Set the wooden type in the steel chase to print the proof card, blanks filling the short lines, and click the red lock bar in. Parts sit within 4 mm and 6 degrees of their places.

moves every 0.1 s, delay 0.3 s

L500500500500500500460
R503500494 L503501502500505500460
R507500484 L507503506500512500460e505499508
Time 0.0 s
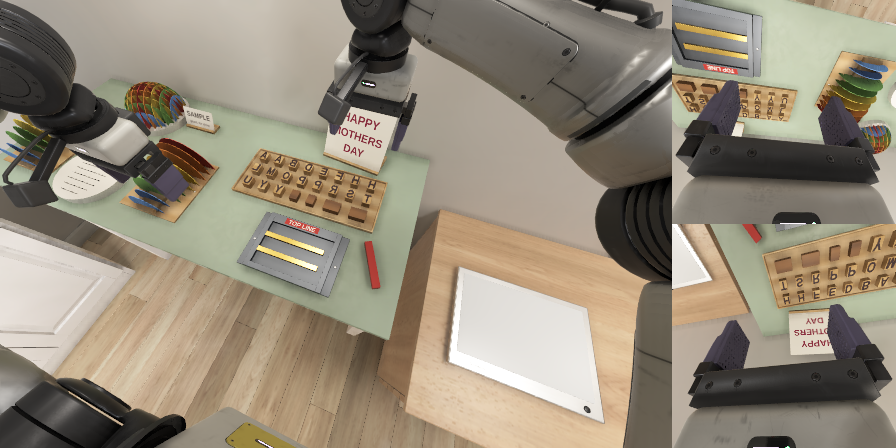C562 R511566327500600500407500536094e566534269 L422576310500600500407500536094e352552274

R514500471 L514505511500518500500e509496514
R519500459 L520507515500519500500
R523500450 L525509519500519500460
R524500447 L528511522500519500500
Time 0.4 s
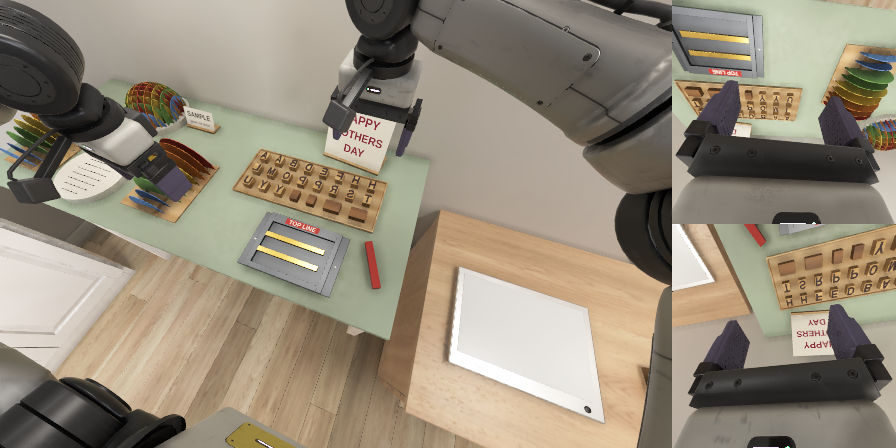C562 R514566321500600500407500536094e573533266 L425577312500600500413500549085e355551277

R525500446 L530513523500519500500
R524499446e539495469 L530514523501519500500
R524499447e536495468 L529514523501519500500
R523500449e533497468 L529515522500520500500
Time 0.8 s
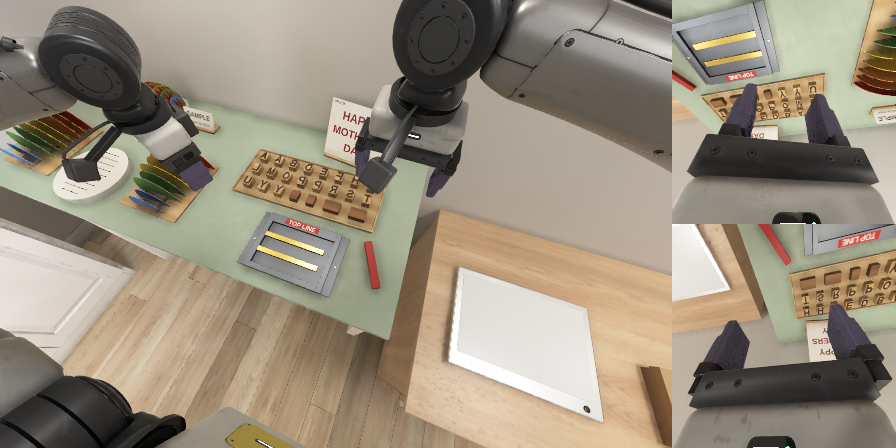C562 R524567297500600501407500536094e591532256 L438582322500600500433500574046e363544286

R520501457 L529517522500520499500
R515500467 L528519522500519499500
R508499480 L527519522500519500500e529497521
R503500492 L526521521501519500500e529499520
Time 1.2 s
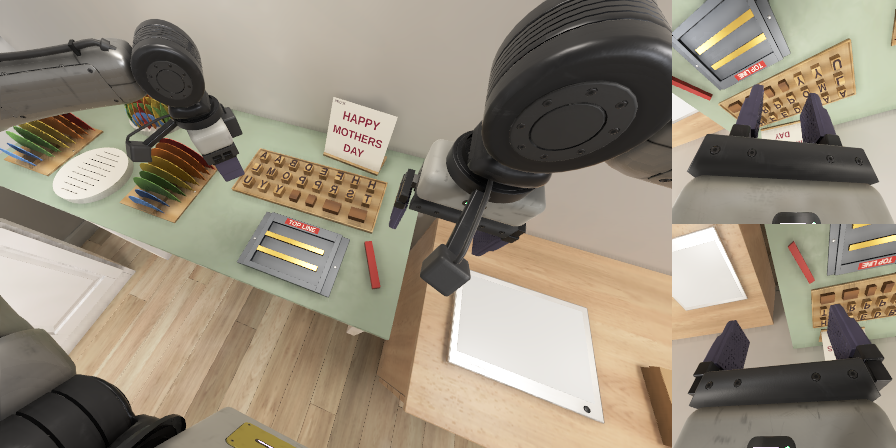C562 R532567279500600501407500536094e605530243 L449588330500600500453500588045e375540296

L525523520501519500500e527503519
L523526519501519500500e526508518
L521529517500519500500e523510516
L519531515500519499500e522513515
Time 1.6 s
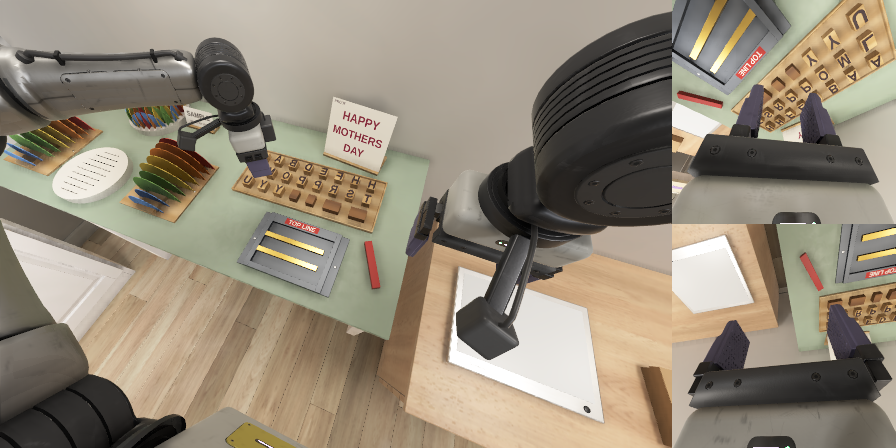C562 R534567274500600500407500536094e608530239 L460597339500600500479500598045e387540304

L516533512500519499500
L512536509501519500500
L507536506501519500500
L503533503500519500500
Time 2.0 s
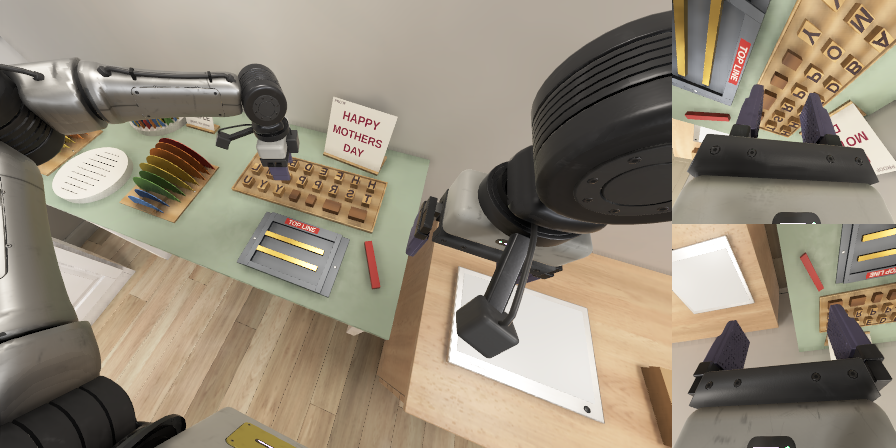C562 R534566274500600500407500536094e608530239 L468610346500600499507501600045e397545311

L501526501500514500500e504511504
L500518500500507500500e504507503
L500510501e501503501
L500505500
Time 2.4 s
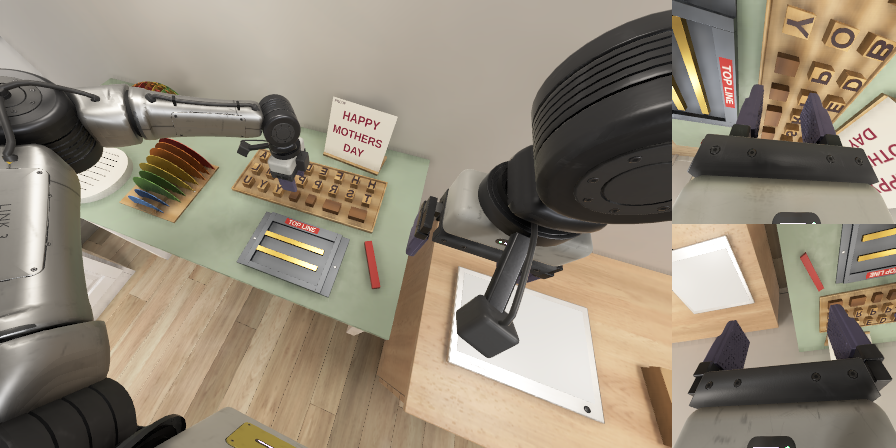C562 R534566274500600500407500536094e608530240 L470624347500600500533500594045e400552314

hold
hold
L500501500
L499510501
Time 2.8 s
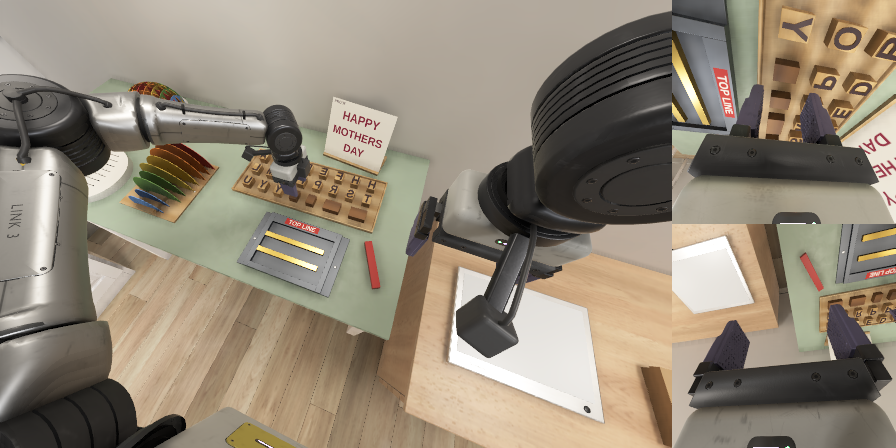C562 R534566274500600500407500536094e608530240 L470626347500600500534500594045e401553314

L499521501
L499527500
L500525500501500500480
L500517500
L500509500
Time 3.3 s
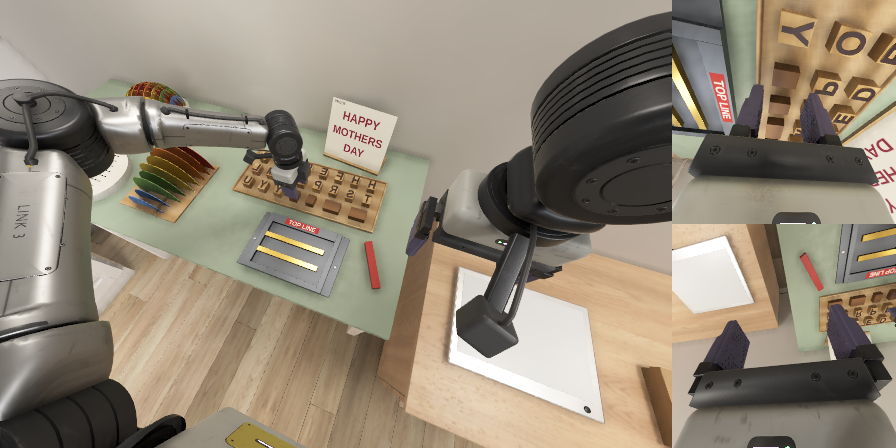C562 R535566274500600500407500536094e608530240 L470633348500600500534500594045e402557315

hold
hold
hold
L500501500500500500493
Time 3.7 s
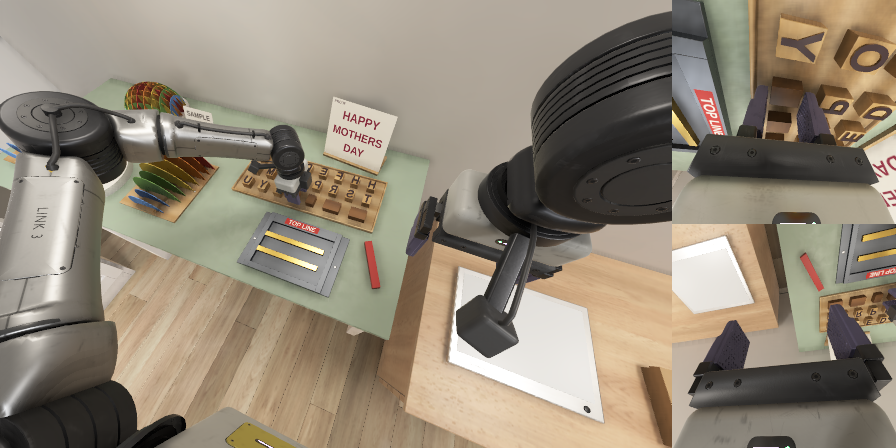C562 R535566274500600500407500536094e608530240 L470638348500600501534500594032e402559316

L500501500500500500504
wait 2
L500491500e500492499
L499481498
L496473490
L491473480
L486481466
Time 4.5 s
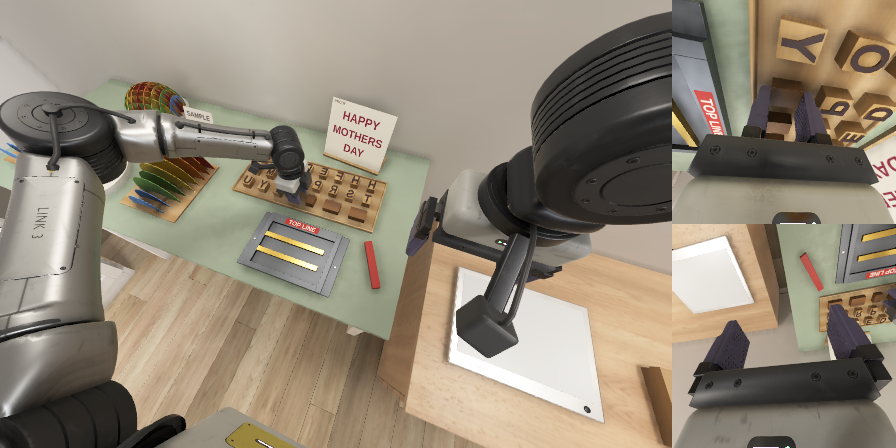C562 R535566274500600500407500536094e608530240 L470636347500600501534499594031e402557315

L482491457499501500500e470493485
L481500453e471496485
L483505458e475500487
L488510469
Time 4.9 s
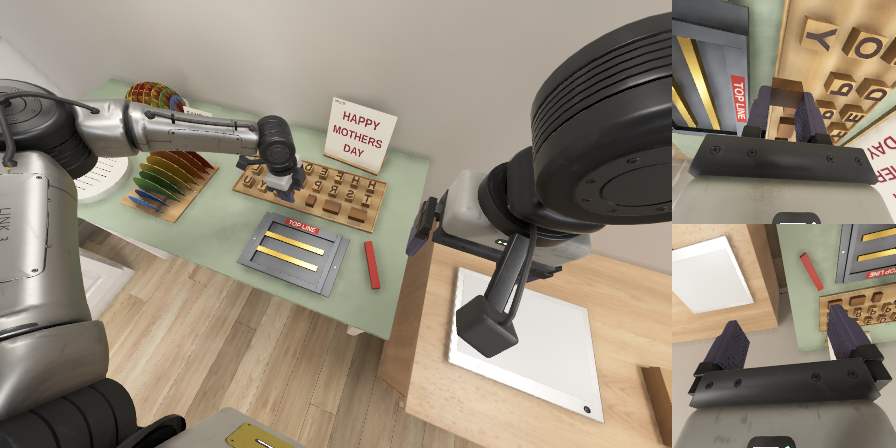C562 R535566274500600500407500536094e608530239 L465627335500600501534499594031e392553310

L493513482
L497509492
L499504498
hold
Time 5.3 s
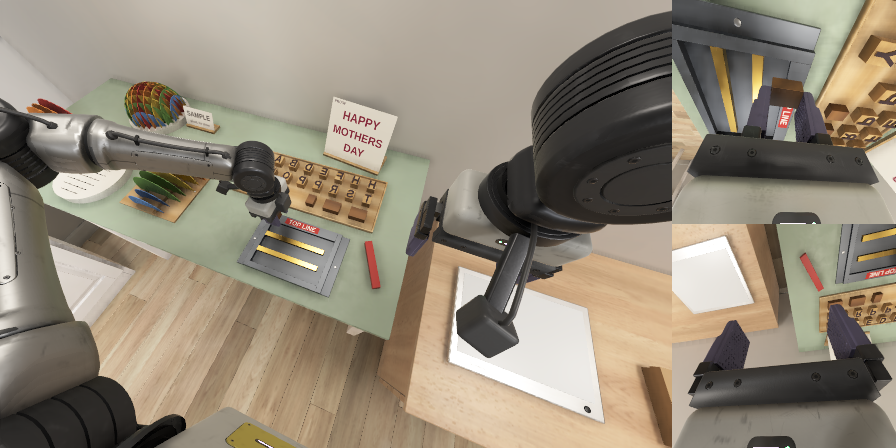C562 R534566274500600500407500536094e608530240 L460629322500600500535500594031e385554307

hold
L500507501e499508501
L499514501e497516501
L498516501
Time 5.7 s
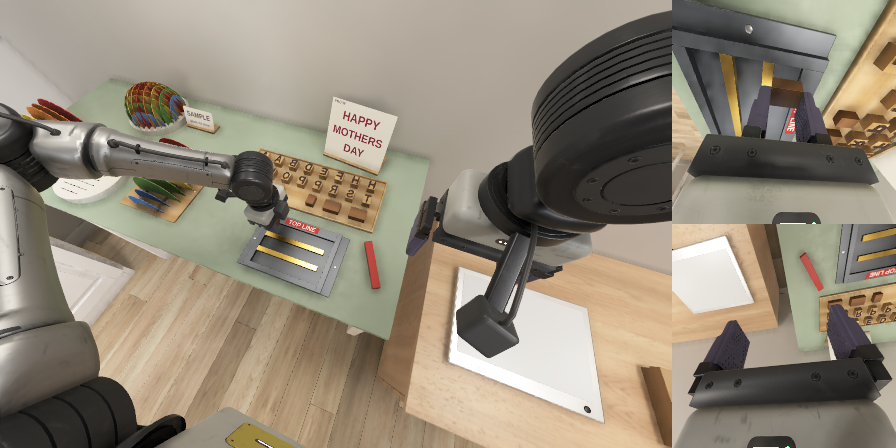C562 R535566274500600500407500536094e608530240 L459631321500600500535500594031e384554307

L498513501
L497508501
L497504502500500500510
L497502501500500500505
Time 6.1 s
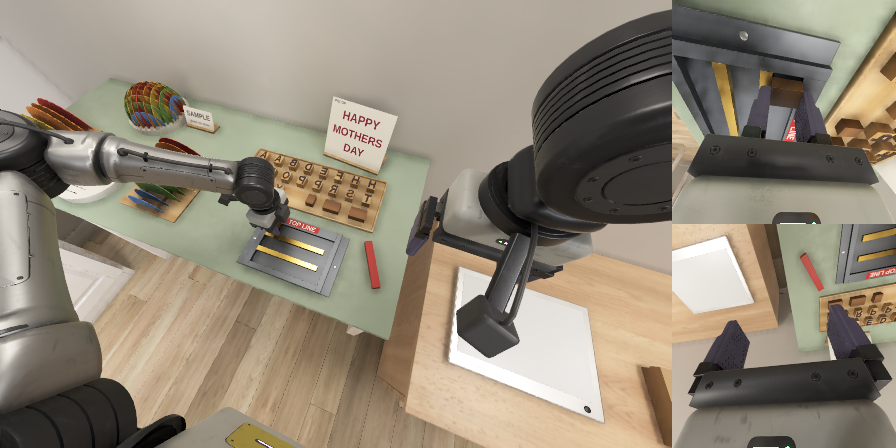C562 R535566274500600500407500536094e608530240 L458637321500600500535500594031e384559307

hold
hold
hold
hold
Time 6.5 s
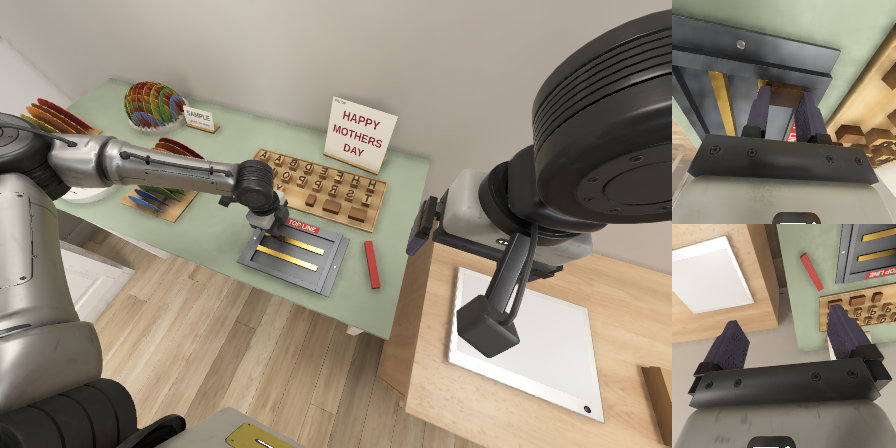C562 R535566274500600500407500536094e608530240 L457638322500600500535500594041e383560307

hold
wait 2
L500491500
L500481502
L500476512
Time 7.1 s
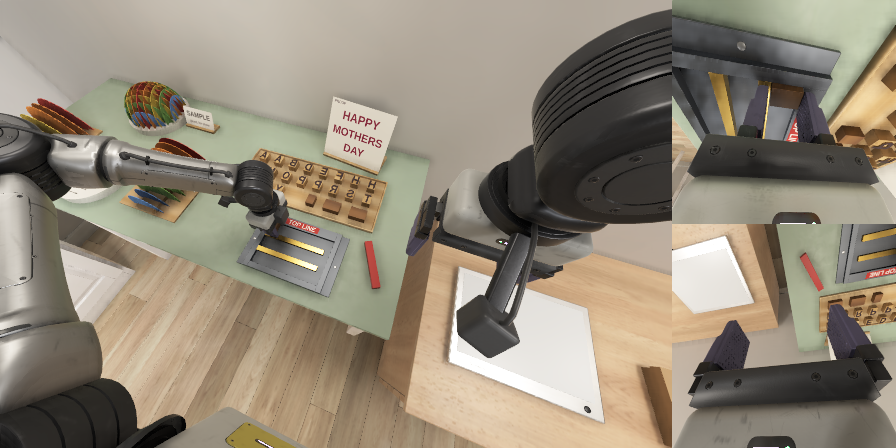C562 R534566274500600500407500536094e608530239 L457638322500600500535500594036e383560307

L500478523500499500509
L501485537
L501493546e512495507
L501498549
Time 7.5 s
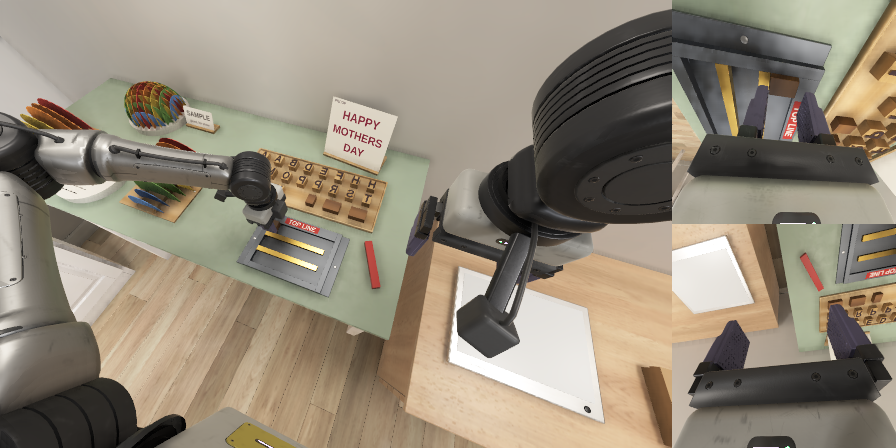C562 R534566274500600500407500536094e608530240 L457630325500600500535500594036e382557306

L501499546
L501500536
L500500524
L500501512
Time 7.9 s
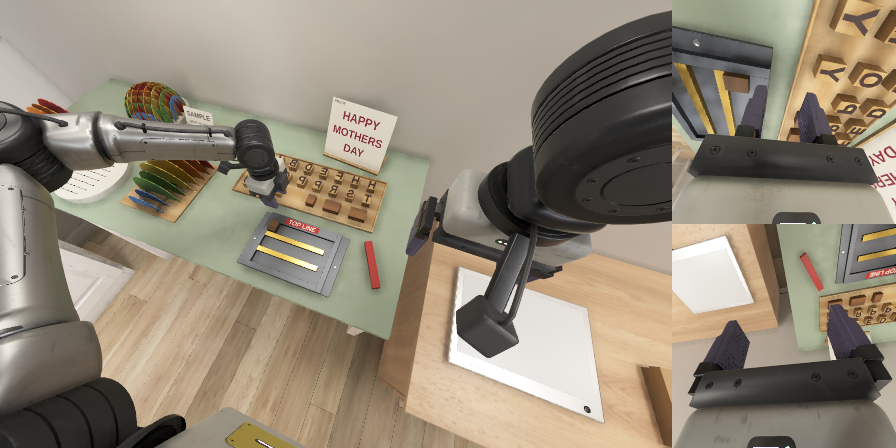C562 R535566274500600500407500536094e608530239 L458627345500600500534500594045e389557310

hold
hold
hold
L500509500
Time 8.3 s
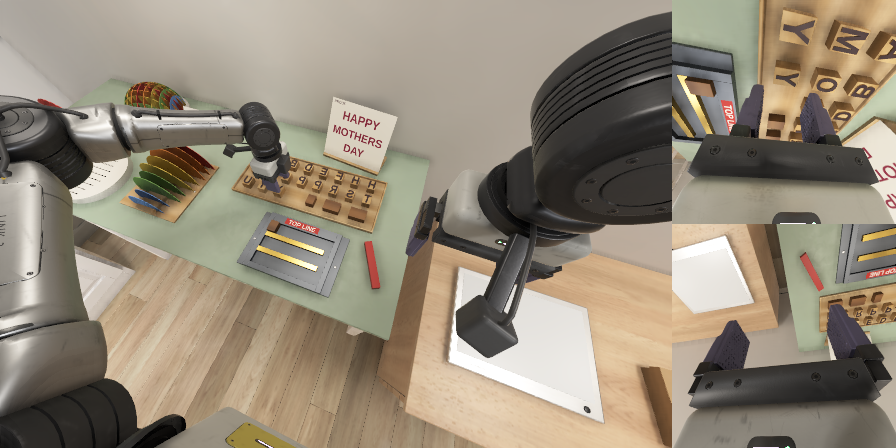C562 R534566274500600500407500536094e608530240 L458628352500600500534500594045e391558311

L501519500
L501525500500499500500e504509503
L501524500500499500480e505507503
L500517500
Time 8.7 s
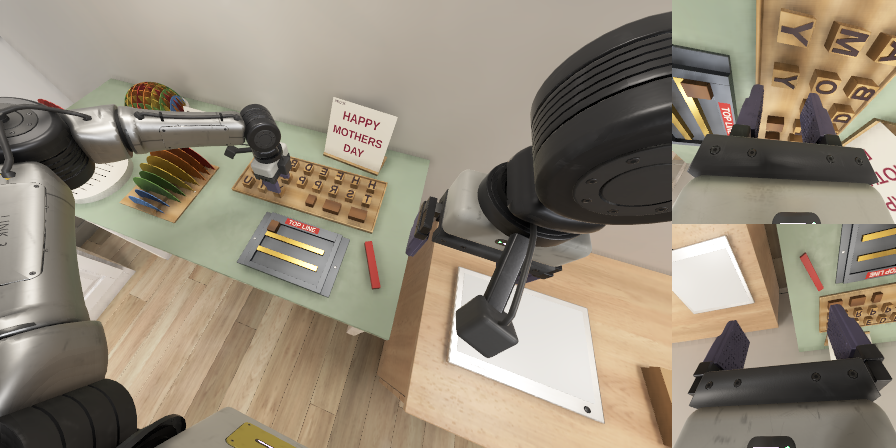C562 R534566274500600500407500536094e608530239 L458631352500600500534500594045e392559312

L500509500
hold
hold
L500500500
